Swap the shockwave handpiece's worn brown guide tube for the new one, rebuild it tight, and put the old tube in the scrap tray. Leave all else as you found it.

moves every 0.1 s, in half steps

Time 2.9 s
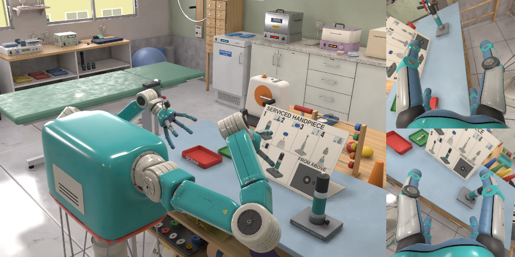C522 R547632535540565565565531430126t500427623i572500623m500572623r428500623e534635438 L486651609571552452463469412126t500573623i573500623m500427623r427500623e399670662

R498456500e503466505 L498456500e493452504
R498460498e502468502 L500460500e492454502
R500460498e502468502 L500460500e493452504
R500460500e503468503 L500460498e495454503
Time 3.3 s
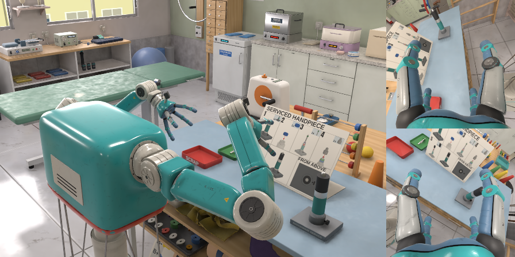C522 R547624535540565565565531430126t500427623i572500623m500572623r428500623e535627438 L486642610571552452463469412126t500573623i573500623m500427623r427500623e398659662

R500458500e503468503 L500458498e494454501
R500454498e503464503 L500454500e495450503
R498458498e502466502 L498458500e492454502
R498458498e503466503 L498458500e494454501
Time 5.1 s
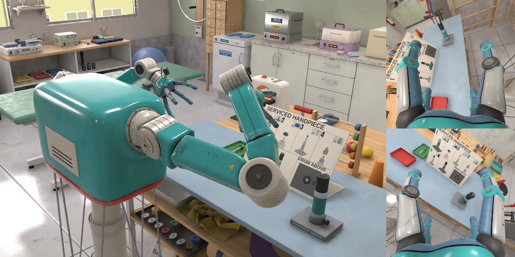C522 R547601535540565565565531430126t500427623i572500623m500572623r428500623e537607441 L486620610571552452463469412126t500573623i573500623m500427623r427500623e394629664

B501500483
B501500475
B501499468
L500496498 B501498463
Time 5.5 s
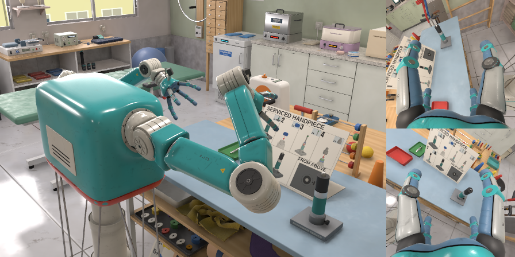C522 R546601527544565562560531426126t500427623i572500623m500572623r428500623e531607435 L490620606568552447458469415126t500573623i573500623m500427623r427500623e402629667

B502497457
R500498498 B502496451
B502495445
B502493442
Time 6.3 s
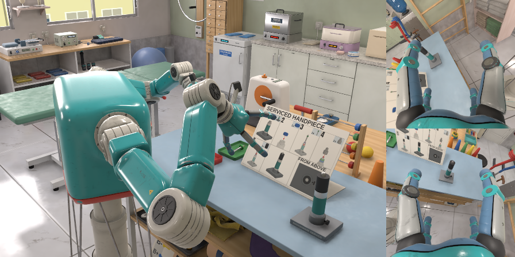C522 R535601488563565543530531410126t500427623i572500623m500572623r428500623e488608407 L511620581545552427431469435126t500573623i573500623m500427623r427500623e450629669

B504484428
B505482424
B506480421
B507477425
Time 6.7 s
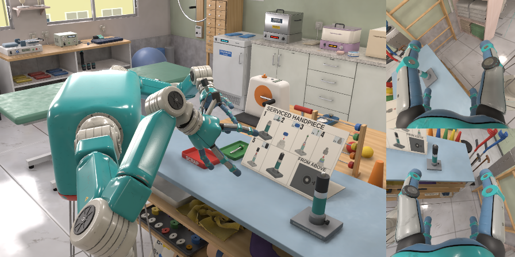C522 R519601464572565525506531405126t500427623i572500623m500572623r428500623e454608398 L519620561525551418417469454126t500573623i573500623m500427623r427500623e482629661

B507476430
B507474431
B507472436
B506469439
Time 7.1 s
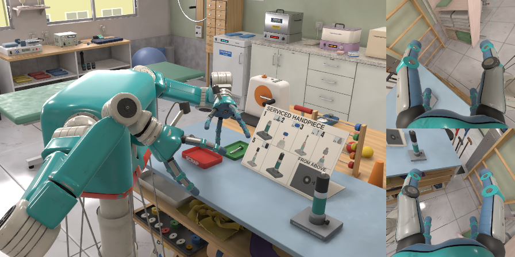C522 R499601445576565506481531407126t500427623i572500623m500572623r428500623e419608397 L524620538504552414408469477126t500573623i573500623m500427623r427500623e514629645

B505467443
R500498500 B505465446
B504463450
B503461454
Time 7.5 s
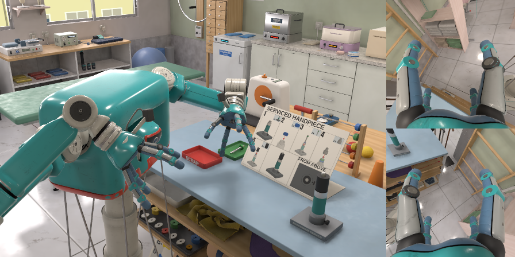C522 R479601432575565489461531413126t500427623i572500623m500572623r428500623e391608404 L524620518484552416405469498126t500573623i573500623m500427623r427500623e537629624

B503460458
B503458462
B502456469
B501455474
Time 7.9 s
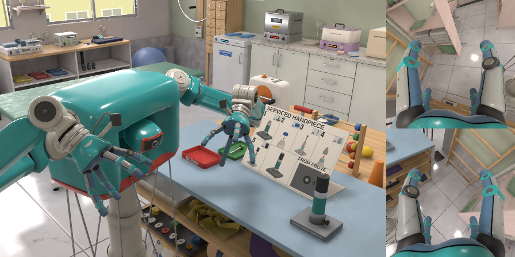C522 R463602426572565476447531421126t500427623i572500623m500572623r428500623e370608413 L521620502470552420406469515126t500573623i573500623m500427623r427500623e553629605

B500453481
R500498500 B499452489
R502498500500498500500 B498451491
B497450491
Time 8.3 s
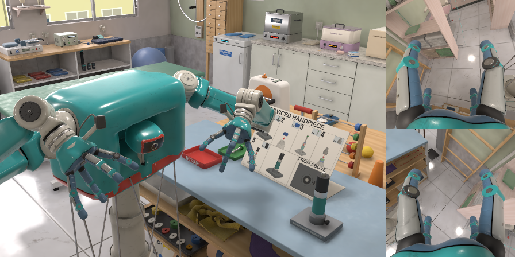C522 R456602423570565471441531425126t500427623i572500623m500572623r428500623e362608418 L520620495464552422408469522126t500573623i573500623m500427623r427500623e560629595

B497449496
hold
hold
hold
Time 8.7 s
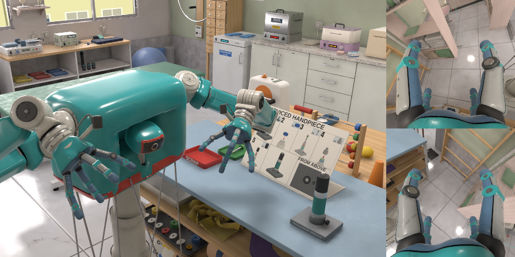C522 R455602423570565470440531426126t500427623i572500623m500572623r428500623e361608419 L520620494463552423408469523126t500573623i573500623m500427623r427500623e561629593

hold
hold
hold
hold
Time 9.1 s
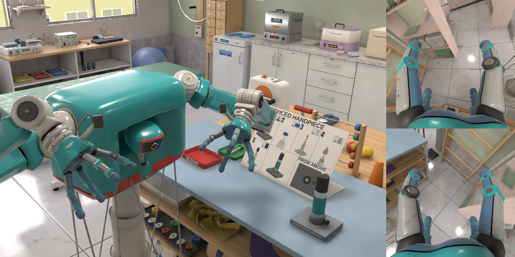C522 R455601423570565471441531425126t500427623i572500623m500572623r428500623e362608418 L520620494464552422408469523126t500573623i573500623m500427623r427500623e560629594

L516502509502500498500t500496500i496500500m500504500r504500500 B500500500
L531506522505502495500t500488500i488500500m500512500r512500500
L554512531509502492500t500488500i488500500m500512500r512500500
R490498502500502500500 L559510536512504489500t500490500i489500500m500511500r511500500
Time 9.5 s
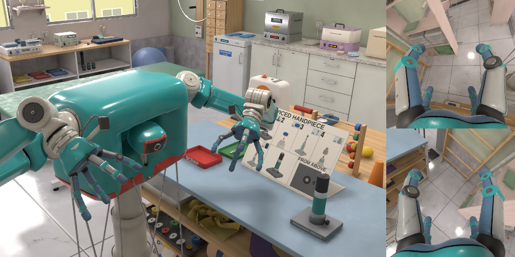C522 R458602422570565471441531425126t500427623i572500623m500572623r428500623e363608418 L529622498465556425407471522113t500563623i563500624m500437624r437500624e561628599

R482496504 L563510544515508484500t500493500i489500500m500511500r511500500
R496498501500500500500 L578516549519508482500t500495500i489500500m500511500r511500500
R506498499 L589518550522508479500t500495500i489500500m500511500r511500500
L587518551524508478500t500495500i489500500m500511500r511500500
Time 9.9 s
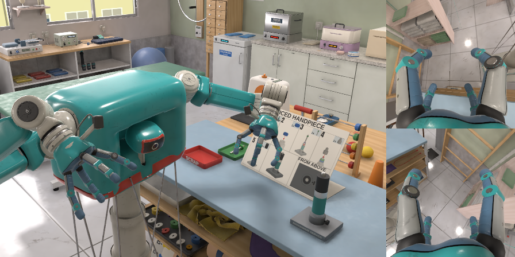C522 R455602423570565471440531426126t500427623i572500623m500572623r428500623e362608419 L545626509469570435405481525093t500555624i551500623m500449623r449500623e563621608

L581516552526510478500t500493500i489500500m500511500r511500500
R497496503 L579516553527510476500t500492500i496500500m500504500r504500500
R502498502500498500500 L585518551529512475500t500491500i495500500m500505500r505500500
L586520549530512477500t500491500i496500500m500504500r504500500
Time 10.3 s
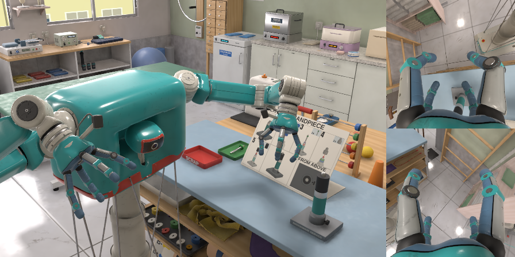C522 R455601423570565471441531425126t500427623i572500623m500572623r428500623e362608419 L563631520478586454405492530076t500547624i543500624m500457624r457500624e564613611

L584518549528512480500t500503500i498500500m500502500r502500500
L580516550528512480500t500494499i485500497m500515497r515500497
L580518550528514480500t500496500i499500500m500501500r501500500
L582520550529514482500t500489498i488500497m500512497r512500497
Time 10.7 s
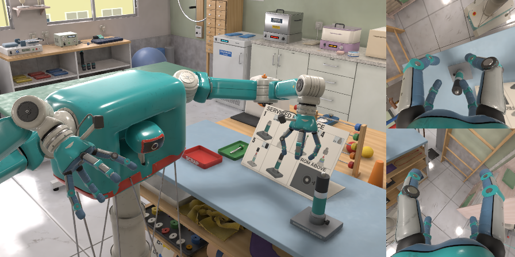C522 R455602423570565471441531425126t500427623i572500623m500572623r428500623e362608419 L580635530487595472407498537065t500543623i535500623m500465623r465500623e565607609

L584520549527512484500t500498500i506500501m500494501r494500501
L582520546524510487500
L573528535520508488500i507500501m500493501r493500501
L562536521516508490500
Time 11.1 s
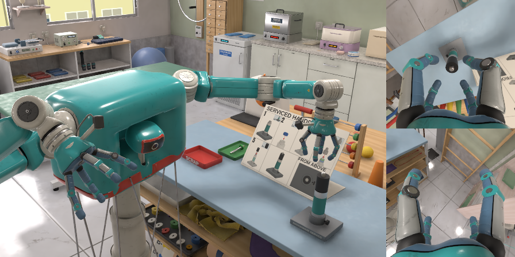C522 R455602423570565471441531425126t500427623i572500623m500572623r428500623e362608419 L600642542497600494411500546063t500539623i538500623m500462623r462500623e566604606

L544538507511506494500
L528534496507502494500
L513518495
hold
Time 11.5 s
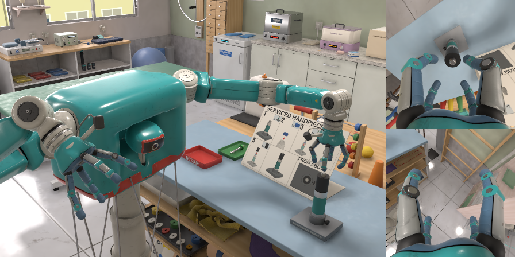C522 R455602423570565471441531425126t500427623i572500623m500572623r428500623e362608419 L607649542500600500412500548065t500539623i539500623m500461623r461500623e566606601

hold
L498496500500502500500
hold
L498498500500500500500
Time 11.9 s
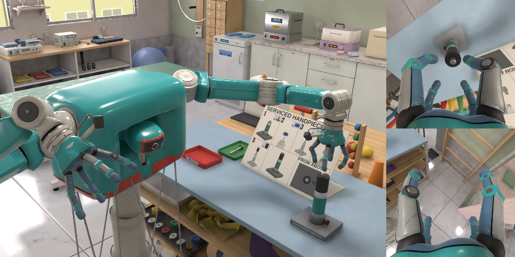C522 R455602423570565471441531425126t500427623i572500623m500572623r428500623e362608419 L608649542500600500413500549065t500539623i539500623m500461623r461500623e566606601

hold
hold
hold
hold
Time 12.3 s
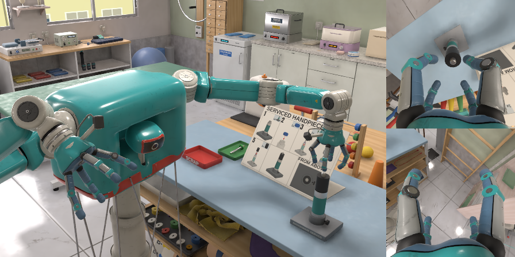C522 R455602423570565471441531425126t500427623i572500623m500572623r428500623e362608419 L607649542500600500413500549065t500539623i539500623m500461623r461500623e566606601

L498494502
hold
hold
hold
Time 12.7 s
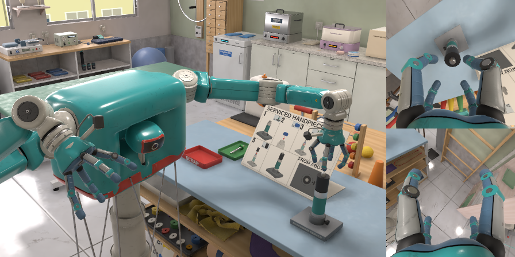C522 R455602423570565471441531425126t500427623i572500623m500572623r428500623e362608419 L607648542500600500413500549065t500539623i539500623m500461623r461500623e566606601

L497512503500506500500t500495500i495500500m500505500r505500500
L493526506500514500500
L493536506500522500500t500495500
L495540505500526500500t500496499i495500499m500505499r505500499
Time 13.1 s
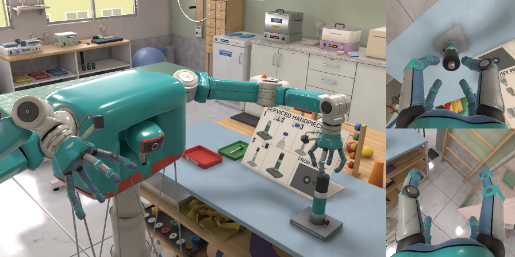C522 R455602423570565471441531425126t500427623i572500623m500572623r428500623e362608419 L607654543500600500418500557056t500535623i535500623m500465623r465500623e566608602

L497544503500528500500t500488497i484500496m500516496r516500496
L497544503500528500500t500496499i495500499m500505499r505500499
L498540502500520500500t500502501i502500501m500498501r498500501
L498538502500510500500i507500502
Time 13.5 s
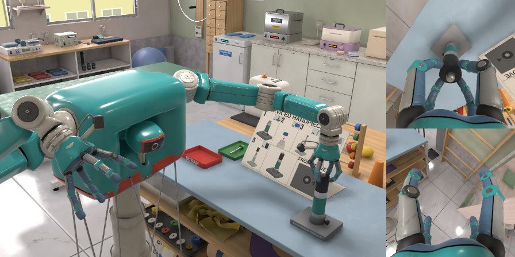C522 R455602423570565471441531425126t500427623i572500623m500572623r428500623e362608419 L606664543500600500430500572043t500529622i528500622m500472622r472500622e565612603

L498522502i506500502m500494502
L500506500i502500501m500498501
L500498500500500498500m500499500
hold
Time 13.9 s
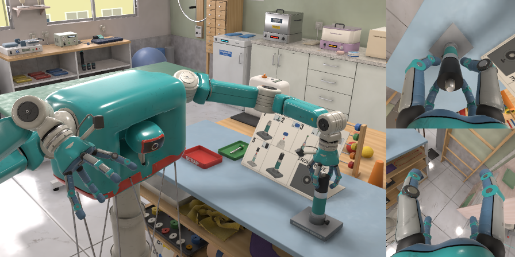C522 R455602423570565471441531425126t500427623i572500623m500572623r428500623e362608419 L606667543500600500431500573053t500533623i533500624m500467623r467500623e565613603

L498496502500500500500
hold
hold
Lt500495500i495500500m500504500r504500500
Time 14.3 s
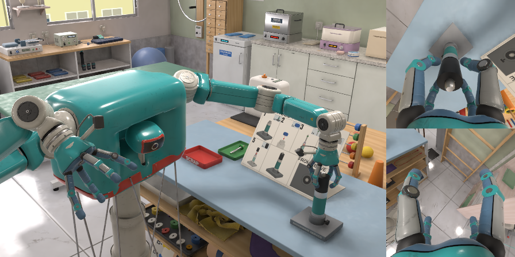C522 R455602423570565471441531425126t500427623i572500623m500572623r428500623e362608419 L606667543500600500432500573053t500533623i533500624m500467623r467500623e565613603

Li494500500m500505500r505500500
Lt500495500
Lt500495500i494500500m500505500r505500500
Lt500495500i494500500m500505500r505500500
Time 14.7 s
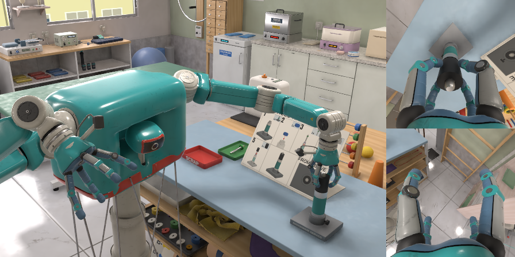C522 R455602423570565471441531425126t500427623i572500623m500572623r428500623e362608419 L606667543500600500431500573042t500527623i528500624m500471623r472500623e565613603

Lt500495500i499500499m500505500r505500500
Lt500499500m500501500r505500500
Lt500495498i491500497m500507498r506500498
Lt500486494i478500491m500519492r517500492
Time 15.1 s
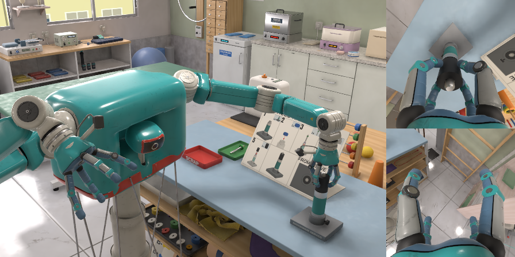C522 R455602423570565471441531425126t500427623i572500623m500572623r428500623e362608419 L606667544500600500431500573039t500526624i528500623m500473624r475500624e565613603

Lt500482492i472500488m500525489r522500489
hold
Li474500488m500523489
hold
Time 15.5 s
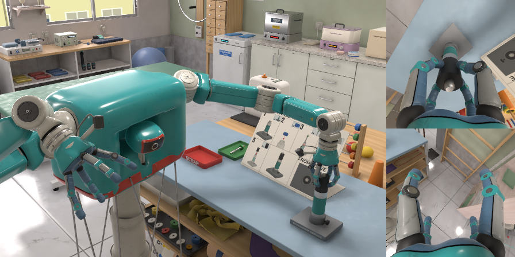C522 R455602423570565471441531425126t500427623i572500623m500572623r428500623e362608419 L606667544500600500432500573036t500524623i526500623m500474623r476500622e565613603

hold
L500498500500490500500
L500498500500476500500
L500496500500456500500t500483492i473500487m501525488r522500489
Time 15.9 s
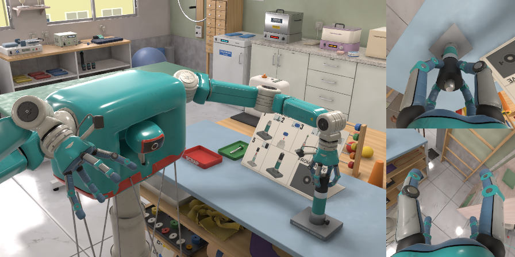C522 R455602423570565471441531425126t500427623i572500623m500572623r428500623e362608419 L606667543500600500426500567036t500524623i525500623m500475623r476500622e565614603

L500496500500438500500t500481490i471500485m501527486r525500487e498510498
L500496500500414500500t500479489i468500483m501529484r528500485
L500496500500394500500t500478488i467500481m501531482r529500483
L500496502500386500500m501530483
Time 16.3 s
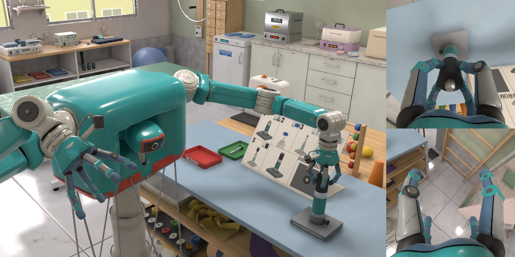C522 R455602423570565471441531425126t500427623i572500623m500572623r428500623e362608419 L606667543500600500401500511035t500524623i525500623m500475623r476500622e565615603

L500496502500386500500m501530483
L500496502500386500500
L500496502500386500500e497516497
L500496502500386500500
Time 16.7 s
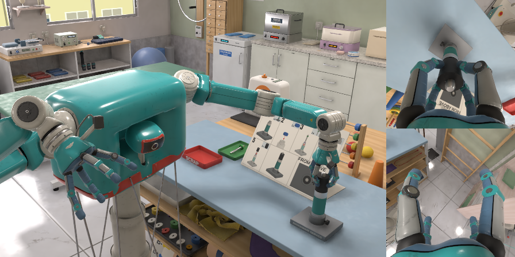C522 R455602423570565471441531425126t500427623i572500623m500572623r428500623e362608419 L606667543500600500427500432035t500524623i525500623m500475623r476500622e564618602

L500498502500384500500
L501498504500386500500
L501498504500386502500
L501498504500386502500
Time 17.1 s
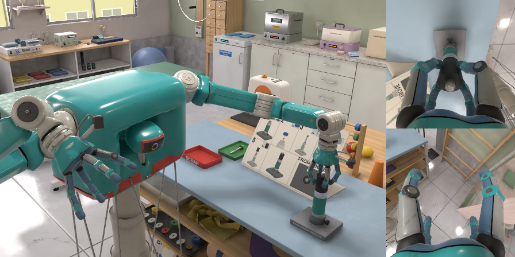C522 R455602423570565471441531425126t500427623i572500623m500572623r428500623e362608419 L606667543500600500504500400035t500524623i525500623m500475622r476500622e564620602

L501498504500384500500e495516497
L499498504502386500500
L499498504500386502500
L499498504500386502500
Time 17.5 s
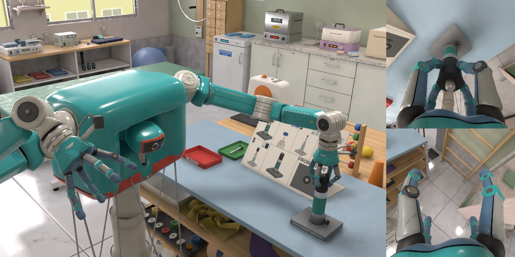C522 R455602423570565471441531425126t500427623i572500623m500572623r428500623e362608419 L606667543500600500579500439035t500524623i525500623m500475622r476500622e563622601

L499498504500386500500e494520493
L499498504500386500500i468500482m501530483
L499498504500386502500
L497498505500386502500e500502498
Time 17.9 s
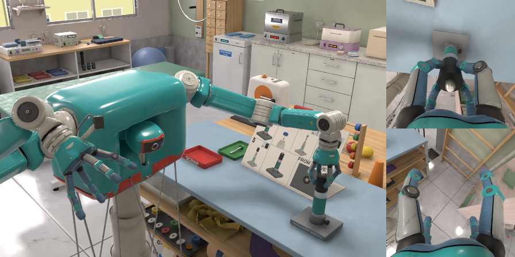C522 R455602423570565471441531425126t500427623i572500623m500572623r428500623e362608419 L606666543500600500598500520035t500524623i525500623m500475622r476500622e562626599

L497498503500386502500m501531483
L497498503500386500500m501531483r530500483e501498504
L497498503500386500500m501531483
L497498503500388502500m501531483
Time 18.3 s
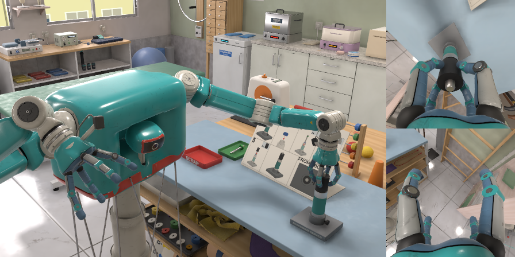C522 R455602423570565471441531425126t500427623i572500623m500572623r428500623e362608419 L606666543501600500548500588035t500524623i525500623m500475623r476500622e562626599

L497498503500390502500m501531483
L497498503500406500500m501531483
L498498502500428500500m501531483
L498498502500458500500m501531483
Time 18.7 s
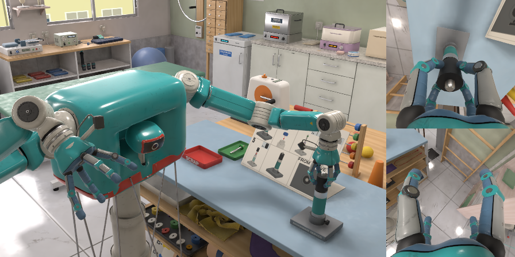C522 R455602423570565471441531425126t500427623i572500623m500572623r428500623e362608419 L606666543500600500480500598035t500524623i525500623m500475623r476500622e561628598

Lm501531483
Lm501531483
Lm501531483
Lt500483492i475500488m501524488r523500488
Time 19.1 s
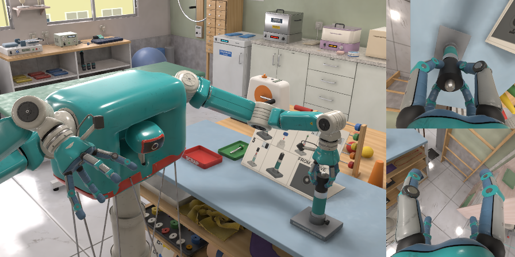C522 R455602423570565471441531425126t500427623i572500623m500572623r428500623e362608419 L606666543500600500474500597035t500524623i525500623m500475623r476500622e561629598

L498498500500502500500t500494498i491500497m500509497r509500497
L498498500500508500500t500501500i501500500m500499500r499500500
L498498500500526500500t500502500i502500500m500498500r498500500
L498498500500548500500t500503500i503500500m500497500r497500500
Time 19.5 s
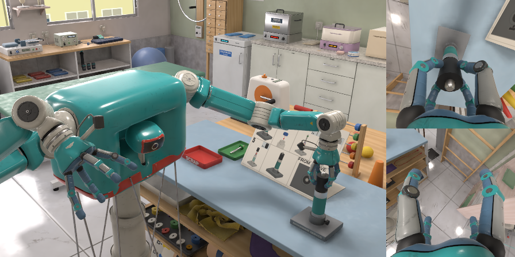C522 R455602423570565471441531425126t500427623i572500623m500572623r428500623e362608419 L606666543500600500483500599040t500526623i527500623m500473623r474500623e561628598

L498498498500578500500t500504500i503500500m500497500r497500500
L500498498500602500500t500506500i505500500m500495500r494500500
L500498500500612500500m500496500r495500500
L498496500498614498500
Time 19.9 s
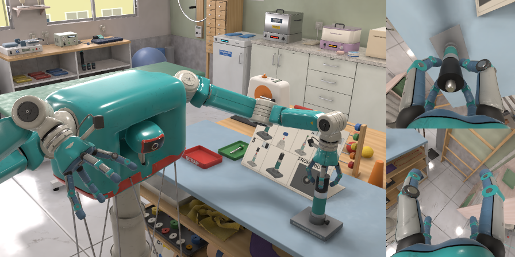C522 R455602423570565471441531425126t500427623i572500623m500572623r428500623e362608419 L606667543500600501551500586049t500531623i531500623m500469623r469500623e562625599

L498496502498614498500m500499500
L498498500500614500500e503490503
L500496500500614500500
L500496500500616498500
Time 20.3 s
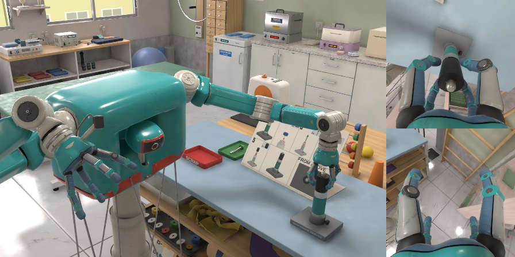C522 R455602423570565471441531425126t500427623i572500623m500572623r428500623e362608419 L606667543500600500599500517051t500532623i532500623m500468623r468500623e563622600

L500496502500616498500
L498498502500614500500
L498498500500612500500
L500496500500614500500
